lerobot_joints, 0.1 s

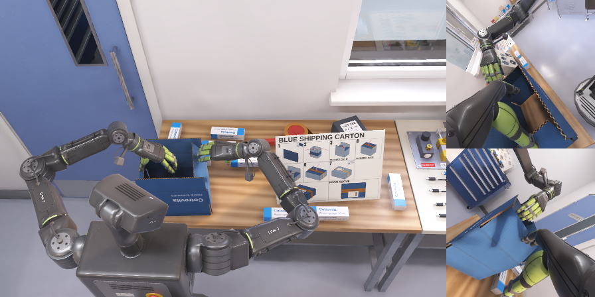R joints 55 56 -49 98 118 -58 -75, 495 -163 1053, 34 38 -86, -10 93 36, 96, tips 15 -12 123, 20 102 125, 4 106 126, -13 107 121, -28 105 102. L joints 92 38 -83 103 109 -64 -27, 430 40 1083, 0 0 -100, -1 100 0, 96, tips 15 19 121, 21 -102 125, 4 -107 125, -12 -107 121, -28 -104 102. Torso joints 471. Base. Camera -437 -349 2331, 61 10 -79, 7 -100 -7
{"right_j1.pos": 54.8, "right_j2.pos": 56.2, "right_j3.pos": -48.7, "right_j4.pos": 98.5, "right_j5.pos": 117.6, "right_j6.pos": -58.4, "right_j7.pos": -75.0, "right_grip.pos": 100, "right_thumb_x.pos": 15.3, "right_thumb_y.pos": -12.3, "right_thumb_z.pos": 122.9, "right_index_x.pos": 19.8, "right_index_y.pos": 102.5, "right_index_z.pos": 125.2, "right_middle_x.pos": 4.0, "right_middle_y.pos": 106.1, "right_middle_z.pos": 125.5, "right_ring_x.pos": -12.7, "right_ring_y.pos": 106.8, "right_ring_z.pos": 121.3, "right_little_x.pos": -27.7, "right_little_y.pos": 104.9, "right_little_z.pos": 101.9, "left_j1.pos": 92.0, "left_j2.pos": 38.1, "left_j3.pos": -83.2, "left_j4.pos": 103.0, "left_j5.pos": 109.2, "left_j6.pos": -64.0, "left_j7.pos": -27.2, "left_grip.pos": 100, "left_thumb_x.pos": 15.5, "left_thumb_y.pos": 18.6, "left_thumb_z.pos": 120.7, "left_index_x.pos": 20.8, "left_index_y.pos": -102.3, "left_index_z.pos": 125.3, "left_middle_x.pos": 3.9, "left_middle_y.pos": -106.7, "left_middle_z.pos": 125.4, "left_ring_x.pos": -12.4, "left_ring_y.pos": -107.0, "left_ring_z.pos": 121.5, "left_little_x.pos": -28.1, "left_little_y.pos": -104.5, "left_little_z.pos": 102.2, "t1.pos": 470.7, "forward.pos": 0.0, "left.pos": 0.0, "turn_left.pos": 0.0}

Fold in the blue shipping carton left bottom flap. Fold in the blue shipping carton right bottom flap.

{"right_j1.pos": 50.7, "right_j2.pos": 54.8, "right_j3.pos": -49.2, "right_j4.pos": 100.1, "right_j5.pos": 114.4, "right_j6.pos": -53.3, "right_j7.pos": -79.0, "right_grip.pos": 100, "right_thumb_x.pos": 15.3, "right_thumb_y.pos": -12.4, "right_thumb_z.pos": 123.5, "right_index_x.pos": 21.8, "right_index_y.pos": 108.5, "right_index_z.pos": 123.2, "right_middle_x.pos": 4.1, "right_middle_y.pos": 105.8, "right_middle_z.pos": 125.3, "right_ring_x.pos": -12.6, "right_ring_y.pos": 107.0, "right_ring_z.pos": 121.3, "right_little_x.pos": -27.6, "right_little_y.pos": 104.9, "right_little_z.pos": 101.9, "left_j1.pos": 91.2, "left_j2.pos": 35.8, "left_j3.pos": -83.8, "left_j4.pos": 102.4, "left_j5.pos": 107.5, "left_j6.pos": -62.6, "left_j7.pos": -25.8, "left_grip.pos": 97, "left_thumb_x.pos": 15.3, "left_thumb_y.pos": 10.5, "left_thumb_z.pos": 123.0, "left_index_x.pos": 21.0, "left_index_y.pos": -106.0, "left_index_z.pos": 123.8, "left_middle_x.pos": 3.9, "left_middle_y.pos": -106.8, "left_middle_z.pos": 125.4, "left_ring_x.pos": -12.4, "left_ring_y.pos": -106.8, "left_ring_z.pos": 121.3, "left_little_x.pos": -27.6, "left_little_y.pos": -104.9, "left_little_z.pos": 102.2, "t1.pos": 470.5, "forward.pos": 0.2, "left.pos": 0.0, "turn_left.pos": 0.0}
